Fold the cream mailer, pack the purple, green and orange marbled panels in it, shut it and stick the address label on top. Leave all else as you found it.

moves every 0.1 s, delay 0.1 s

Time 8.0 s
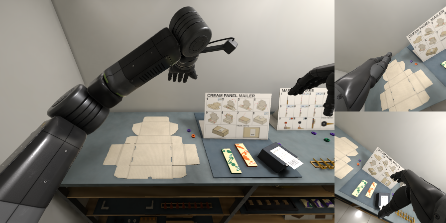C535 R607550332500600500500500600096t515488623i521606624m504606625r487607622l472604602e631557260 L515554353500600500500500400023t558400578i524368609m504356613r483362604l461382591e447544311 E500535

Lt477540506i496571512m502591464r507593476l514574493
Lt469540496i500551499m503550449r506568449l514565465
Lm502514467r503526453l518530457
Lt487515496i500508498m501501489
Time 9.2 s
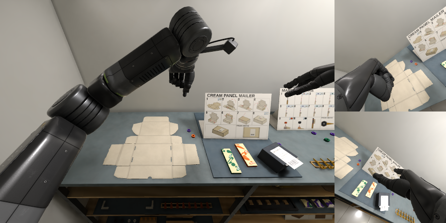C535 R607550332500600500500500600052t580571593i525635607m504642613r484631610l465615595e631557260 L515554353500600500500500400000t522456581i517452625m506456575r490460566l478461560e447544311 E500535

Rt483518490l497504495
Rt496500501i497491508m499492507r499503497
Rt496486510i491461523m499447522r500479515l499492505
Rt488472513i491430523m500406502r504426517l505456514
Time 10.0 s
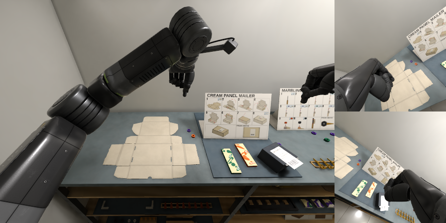C535 R607550332500600500500500600000t531555585i517552626m506545581r490541580l476541575e631557260 L515554353500600500500500400000t521456580i517452625m506456575r490460566l478461560e447544311 E500535

Ri500498499m500499496r500499493l501499493
Rt499498497i500497499r500500495l500500498 L496502500
Rt498498498 L483515505502501500500e478503501
L469529511504502500500e459510501
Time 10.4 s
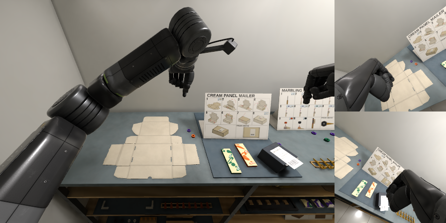C535 R607550332500600500500500600000t523545581i517548625m506543574r490540567l478539561e631557260 L515555353500600500500500400000t521456580i517452625m506456574r490460566l478461560e447544311 E500535

L459538515504503499500e451520500
Rt499500500 L458539515504503499500e453526497
L460538514504503499500
L461539514504503499500
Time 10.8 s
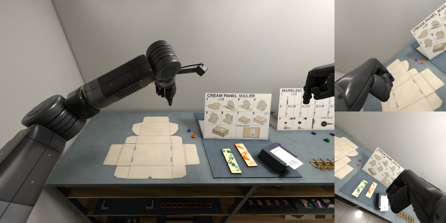C535 R607549332500600500500500600000t521544580i517548625m506543574r490540566l478539560e632557260 L500570359500600506496506400000t521456580i517452625m506456574r490460566l478461560e430550311 E500535

L463537514504503499500
L461538514504503500500
L460539515504502500500
L460538515505502499500
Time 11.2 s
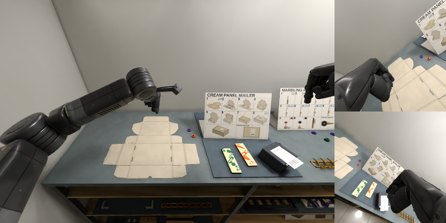C535 R607549332500600500500500600000t521544580i517548625m506543574r490540566l478539560e631557260 L486584366501599511492511401000t521456580i517452625m506456574r490460566l478461560e414562307 E500535

L460539515505503499500
L460538514505503499500e468520478
L461538514504503499500e471516478
L461538515504503499500
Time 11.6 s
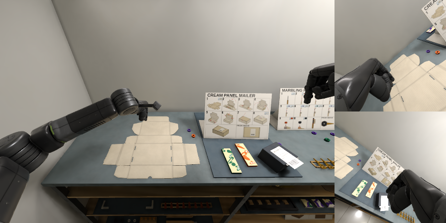C535 R607550332500600500500500600000t521544580i517548625m506543574r490540566l478539560e632558260 L471600372503599517489517402000t521456580i517452625m506456574r490460566l478461560e402572300 E500535

L461539515505502499500
L460539515505502499500
L460539514505503500500
L460539515504503500500
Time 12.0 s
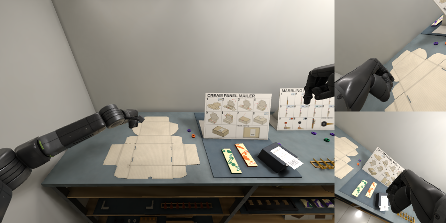C535 R608550332500600500500500600000t521544580i517548625m506543574r490540566l478539560e632557259 L456616379504597522485523404000t521456580i517452625m506456574r490460566l478461560e392578291 E500535

L461538515505503499500
L461538515505502499500
L461538514505502499500
L461538514504502499500e497507493
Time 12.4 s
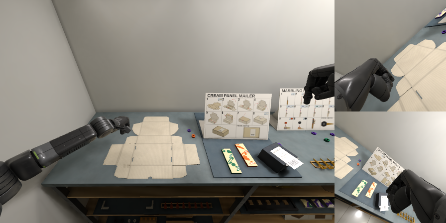C535 R608550332500600500500500600000t521544580i517548625m506543574r490540566l478539560e632557259 L441631385506596528482528406000t521456580i517452625m506456574r490460566l478461560e388584285 E500535

L460539515504503499500e500505497
L464535514505503500500e503504501
L477521508
L490507503
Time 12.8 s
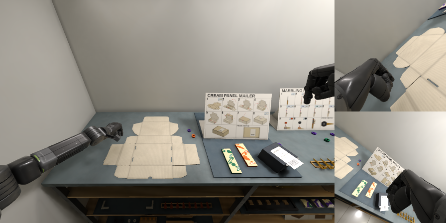C535 R608550332500600500500500600000t521544580i517548625m506543574r490540566l478539560e632557259 L427646391507594532478533408000t521456580i517452625m506456574r490460566l478461560e388586284 E500535

hold
hold
hold
hold
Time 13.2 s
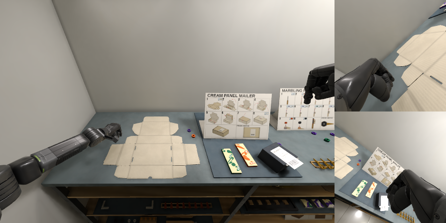C535 R608550332500600500500500600000t521544580i517548625m506543574r490540566l478539560e632557260 L426647392507594533478534408000t521456580i517452625m506456574r490460566l478461560e388586284 E500535

L500499499
L500498498
hold
hold
hold
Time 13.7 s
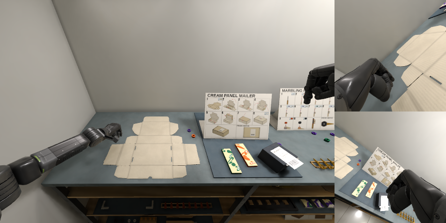C535 R608550332500600500500500600000t521544580i517548625m506543574r490540566l478539560e632557259 L426647391507594533478534408000t521456580i517452625m506456574r490460566l478461560e388586284 E500535

hold
hold
R498500500500500501500
R493502502499500503500
R487505504498500507500
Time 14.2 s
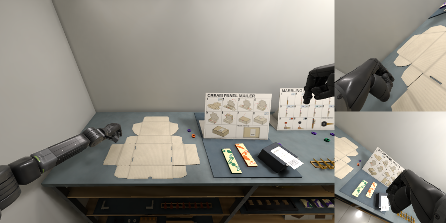C535 R607550332499600500500500600000t521544580i517548625m506543574r490540566l478539560e632557260 L426647391507594533478534408000t521456580i517452625m506456574r490460566l478461560e388586284 E500535

R480508507497500511500
R473511510496501515500
R466514512494501518500e496507509
R461516513492502522500e495505511
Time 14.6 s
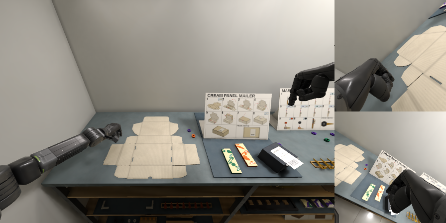C535 R598554336483598495501505600000t521544580i517548625m506543574r490540566l478539560e631559262 L426647391507594533478534408000t521456580i517452625m506456574r490460566l478461560e388586284 E500535

R455518513489503526500e494508512
R449519513486505529500e492512515
R444518513482506532500e490515517
R442517512478508535500e488519518
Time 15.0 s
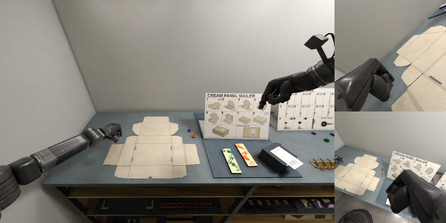C535 R579561341450585482501521598000t521544580i517548625m506543574r490540566l478539560e628563267 L426647391507594533478534408000t521456580i517452625m506456574r490460566l478461560e388586284 E500535

R440516511473510538500e487521518
R441514511467511539500e486522517
R443512512462512539500e484524517 L500499499
R445511514456513539500e482527516
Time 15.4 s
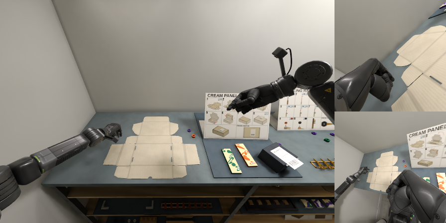C535 R555565345414538467493557582000t521544580i517548625m506543574r490540566l478539560e623570274 L426647391507594533478534408000t521456580i517452625m506456574r490460566l478461560e388586284 E500535

R449511517450514539500e480529515
R453513521444514539500e479531513
R459516527439514539500e477533511
R465518533436514539500e475535509
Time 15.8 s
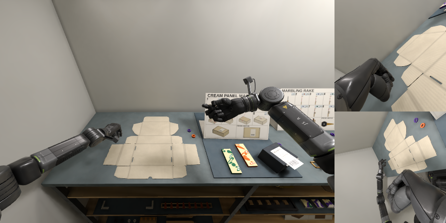C535 R535567353407468483464587533000t521544580i517548624m506543574r490540566l478539560e616581280 L426647391507594533478534408000t521456580i517452625m506456574r490460566l478461560e389586284 E500535

R472518541434515540500e473535507
R479519550434517542500e472534506
R490518556437519542500e472531505
R500519557442519541500
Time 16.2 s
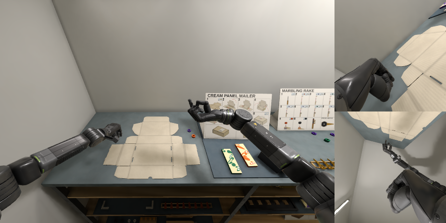C535 R526574374439436547421557476000t521544580i517548624m506543574r490540566l478539560e606594284 L426647391507594533478534408000t521456580i517452625m506456574r490460566l478461560e389586284 E500535

R508523554446519540500
R511531546450518538500
R512542539449518538500
R509551530450516538500
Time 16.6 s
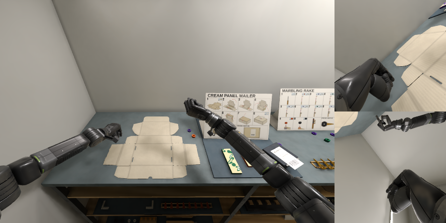C535 R530586396485469594403489480000t521544580i517548624m506543574r490540566l478539560e596604285 L426647391507594533478534408000t521456580i517452625m506456574r490460566l478461560e389586284 E500535

R505558520451515538500
R501562511453514536500
R498561502456514534500
R496558496459514530500e477515496
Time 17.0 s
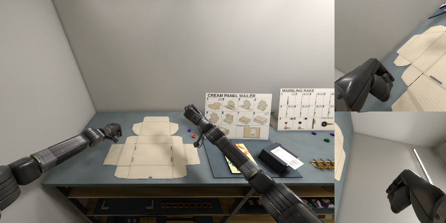C535 R532612404503533594421443523000t521544580i517548624m506543574r490540566l478539560e587611284 L426647391507594533478534408000t521456580i517452625m506456574r490460566l478461560e389586284 E500535

R495550491463514526500e480512497
R497539489468513522500
R497533487472512518500
R500525488476511514500
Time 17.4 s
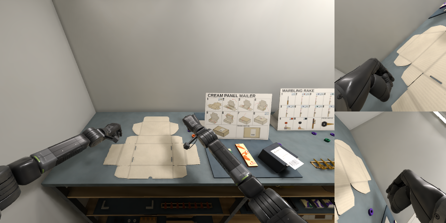C535 R530633399499574567450441564000t521544580i517548624m506543574r490540566l478539560e579616282 L426647391507594533478534408000t521456580i517452625m506456574r490460566l478461560e389586284 E500535

R501519489479509511500
R502513489483508509500
R502510490486506507500
R502507491488505505500
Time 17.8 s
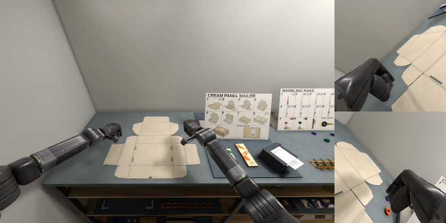C535 R529641395494588547466454582000t521544580i517548624m506543574r490540566l478539560e575618282 L426647391507594533478534408000t521456580i517452625m506456574r490460566l478461560e389586284 E500535

R503505493490504504500
R502503494493503503500
R501502496496502502500
hold
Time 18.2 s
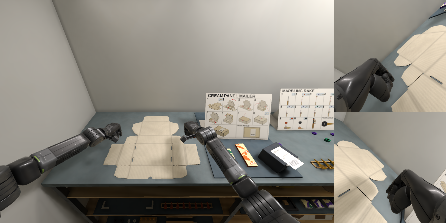C535 R530644392490593535474464590000t521544580i517548624m506543574r490540566l478539560e574618282 L426647391507594533478534408000t521456580i517452625m506456574r490460566l478461560e389586284 E500535

hold
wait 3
R502498498
R502497498
R502498498
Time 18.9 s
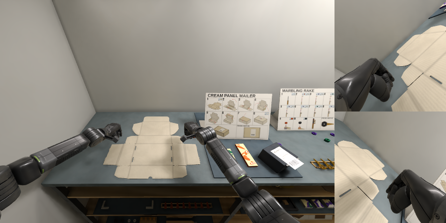C535 R530644391490594534474465590000t521544580i517548624m506543574r490540566l478539560e573618282 L426647391507594533478534408000t521456580i517452625m506456574r490460566l478461560e389586284 E500535

hold
hold
R499517502501501500500 L502514502501498499500
R498534505502502500500 L503528504502497499500
R497542505502502500500 L504536504502496499500
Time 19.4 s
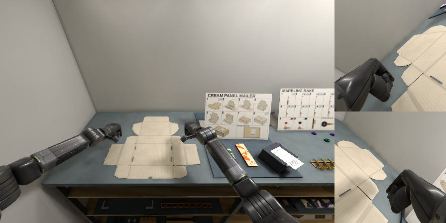C535 R530645392490593534475464590000t521544580i517548624m506543574r490540566l478539560e573618282 L426648392507594534479534408000t521456580i517452625m506456574r490460566l478461560e390587284 E500535

R498533504 L502528503503497500500
R499523501 L502521501
R500516499501500501500 L501515499
R501508499 L502508499
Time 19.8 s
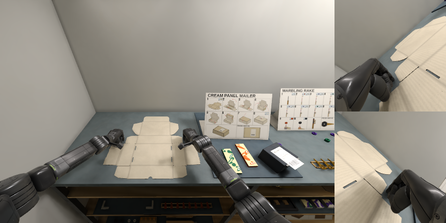C535 R529660393491593536476463590000t521544580i517548624m506543574r490540566l478539560e568620281 L427660393507593536483537409000t521456580i517452625m506456574r490460566l478461560e396597284 E500535

R501507499500500500500
hold
Li500502500
hold
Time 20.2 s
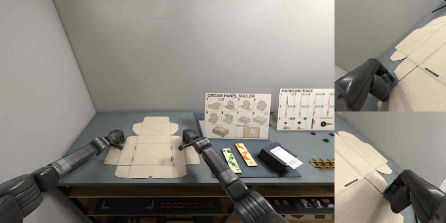C535 R529660395490592538476461589000t521544580i517548625m506543574r490540566l478539560e567620283 L427661395507592538483538409000t521456580i517451625m506456574r490460566l478461560e397598286 E500535

R500505498498500499500 L503505497498501501500
R500503494496498499500 L504502494496504501500
R498502493496498499500 L505501493496504501500
R496502495 L505501495497503501500
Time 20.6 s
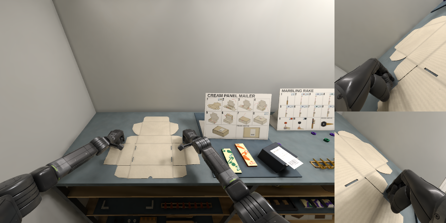C535 R529660394490593537476462589000t521544580i517550625m506543574r490540566l478539560e568620282 L428661393507593536481537409000t521456580i517451625m506456574r490460566l478461560e396596285 E500535

R494502496 L507502496
R493502497 L508502497i500502499
R494502494497498499500i501496499 L508501494498502500500
R496501489495497498500i501496499 L505501489496506501500
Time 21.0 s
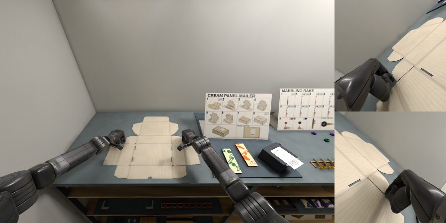C535 R527660393490593535475464590000t521544580i517550625m506543574r490540566l478539560e568620282 L429660392508594534479535409000t521456580i517452625m506456574r490460566l478461560e396595286 E500535

R496501483493495498500i501495498 L504501484494508502500i500501500
R495501479493495499500i501494498 L503501481493509502500i500501500
R495501476494496499500 L502501477494507501500i500499500
R495502471i501495498 L501502472496505500500i500501500
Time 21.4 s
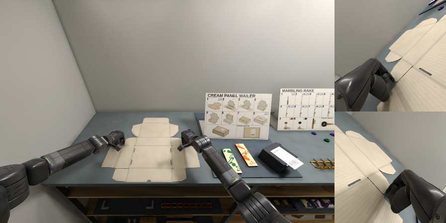C535 R526660388492596528469470591000t521544580i517548624m506543574r490540566l478539560e571620281 L429660388508596528471529409000t521456580i517452624m506456574r490460566l478461560e392587287 E500535

R495502474497499500500i501497499 L502502474498503500500
R497502483498499500500 L503502483i500501500
Li501503499
Ri500501500
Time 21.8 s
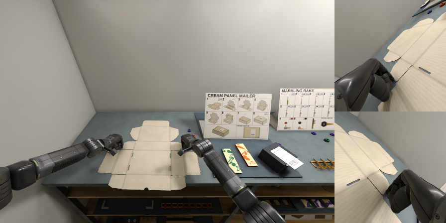C535 R525660380492596525468474591000t521544580i518545624m506543574r490540566l478539560e574623276 L428660380508596525467527409000t521456580i517451625m506456574r490460566l478461560e387585283 E500535

hold
R498501497i499502501
R498500496499500503500 L505500496499501497500i500503499
R498497496500500507500i499502501 L506498496499502493500
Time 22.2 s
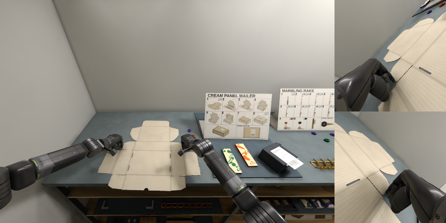C535 R525660380492597525467474591000t521544580i518545623m506543574r490540566l478539560e574623276 L428660380509596525467526409000t521456580i517452625m506456574r490460566l478461560e387585283 E500535

R498495496500500509500 L505496497499502491500
R497492496500500510500 L506494498500501491500
R497491495500500510500i499503501 L504491499500500491500
R496490495500501514500i499504501 L503489499500501487500i500498501
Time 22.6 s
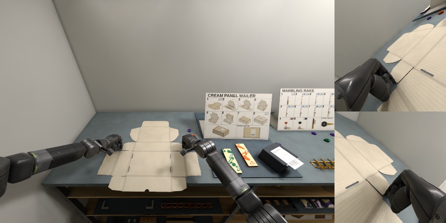C535 R526659378483595525470471591000t521544580i518545624m506543574r490540566l478539560e576624274 L428659379518595524469529410000t521456580i518457623m506456574r490460566l478461560e387577286 E500535

R496488495500501518500i499505501 L503485500500501482500i499497501e513476517
R495487496501500522500 L505486498499501478500i499496501e506495506
R494487497501499523500i499504501 L507488498499501477500e501509499
R493489497500499523500i499505501 L508489498499501477500e500516497
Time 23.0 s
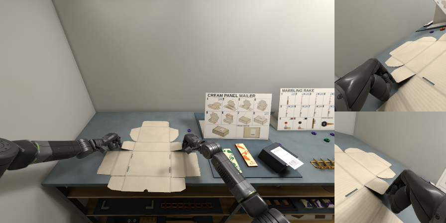C535 R525655378464590525478466591000t521544580i518545624m506543574r490540566l478539560e579625272 L428655379537590524475535410000t521456580i518456623m506456574r490460566l478461560e391568292 E500535

R493491499500500522500 L508491498500501478500i499494502e500521496
R492491499500500522500i499505501 L511490498500500479500i499493502e500521495
R490489499501500520500i499505501 L513489498500500480500i499495502e501519495
R485487499501500515500i499506502 L517487499499500485500i499495502e501512497
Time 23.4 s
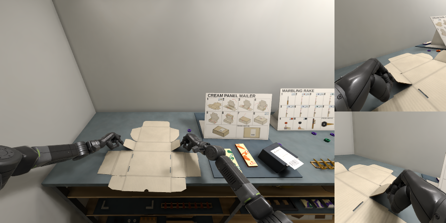C535 R521651377439575525489460591000t521544580i517546624m506543574r490540566l478539560e581625270 L432651379562575523485540410000t521456580i517453624m506456574r490460566l478461560e391574290 E500535

R479486499500500510500 L522487499500500491500e500505499
R474488500500500503500 L527488499500500497500e499498499
R472492500500500497500 L529493499500500503500i500499500e500496501
R471498503500500490500 L530498502500500510500e503496504
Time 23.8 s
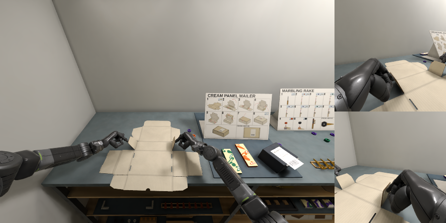C535 R513646377429566526495459591000t521544580i517551626m506543574r490540566l478539560e577626271 L440646379572566523491541409000t521456580i517450625m506456574r490460566l478461560e390577289 E500535

R472503505500500485500 L530504504501500516500e506498506
R474508506500500481500i500499500 L528508505501500519500
R476512504500500479500 L527512503501500520500
R478517502500500482500i500499499 L525517500500500518500
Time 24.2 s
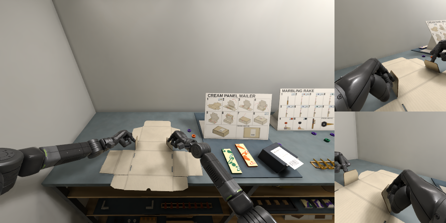C535 R502648379442577525487461591000t521544580i517551626m506543574r490540566l478539560e567626274 L451648381559577523484540410000t521456580i517453624m506456574r490460566l478461560e392576291 E500535

R480521500500500486500i500499500 L522521498500500514500i499495501
R485522499500500491500i500499500 L516522498500500509500
R491519499i500498500 L510520498i499494502
R497512499 L504512499
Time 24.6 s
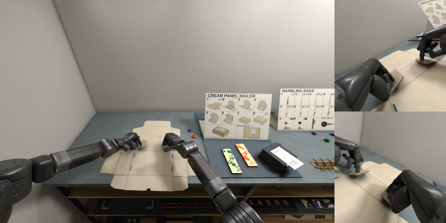C535 R495656380458587525480464591000t521544580i517550625m506543574r490540566l478539560e557625277 L459656381543587523476536410000t521456580i517452624m506456574r490460566l478461560e396587289 E500535

Ri500498499 Li499496501
L501503499500500501500
hold
Ri500501500 Li499496501
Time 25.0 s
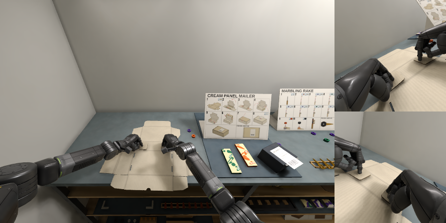C535 R494658381459587526480463591000t521544580i517550625m506543574r490540566l478539560e556625278 L459659381542588524476536410000t521456580i517450625m506456574r490460566l478461560e397590290 E500535

hold
Re503499502
R499506498i501496499e512495507
Ri501495498e519491512
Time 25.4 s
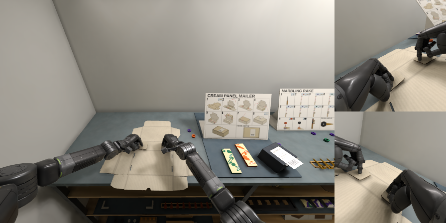C535 R494658381459587526480463591000t521544580i517550625m506543574r490540566l478539560e556625278 L459659381542588524476536410000t521456580i517449625m506456574r490460566l478461560e397590290 E500535

Ri501494498e522488514
Ri500497499e521486515 Li499497501
Ri501493497e520485515 Li499498501
Ri501495498e518484515 Li500499500
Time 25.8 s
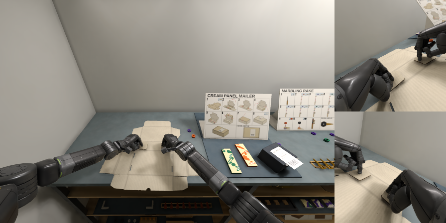C535 R494658381459587526480463591000t521544580i517549625m506543574r490540566l478539560e564621283 L459659381542588524476536410000t521456580i517450625m506456574r490460566l478461560e397590290 E500535

Re515484515 Li500502499
Ri501495498e513483514
R500504497i501494497e512483514 L501501499i500503499
R501493496498500499500i501493497e513485511 L500490498
